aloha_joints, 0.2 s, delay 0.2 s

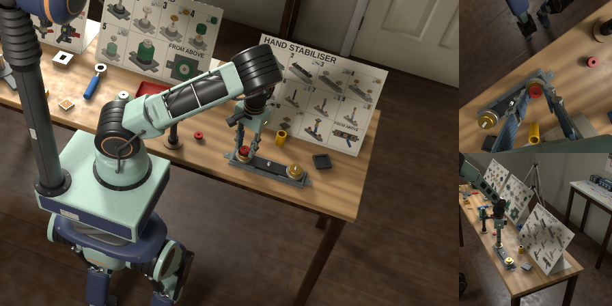R joints 72 51 45 117 -60 40 -147, 379 -247 72, 0 0 -100, 33 94 0, 38. Torso joints 389. Base. Camera -749 -426 1425, 62 13 -77, 32 -94 11
[1.263, 0.892, 0.794, 2.038, -1.055, 0.691, -2.559, 0.28, 0.389, 0.000, 0.000, 0.000]

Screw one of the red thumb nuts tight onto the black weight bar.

[1.126, 0.803, 0.615, 2.041, -0.867, 0.575, -1.812, 0.00, 0.389, 0.000, 0.000, 0.000]
